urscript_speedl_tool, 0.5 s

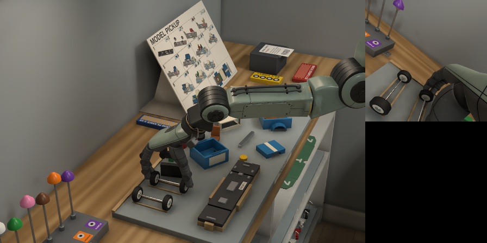R -56 879 1245, 0 100 -1, -90 0 43, 96, tips 20 -8 149, 31 106 150, 8 107 150, -14 48 74. Camera 937, -1 50 87, 100 2 0

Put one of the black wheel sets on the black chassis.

speedl(in_tool([0.000, -0.001, -0.054, 0.00, 0.00, 0.00]), a=5)
rq_move(75)
set_thumb([0.000, 0.000, 0.000])
set_index([0.000, 0.000, 0.000])
set_middle([0.000, 0.000, 0.000])
set_ring([0.000, 0.004, -0.010])
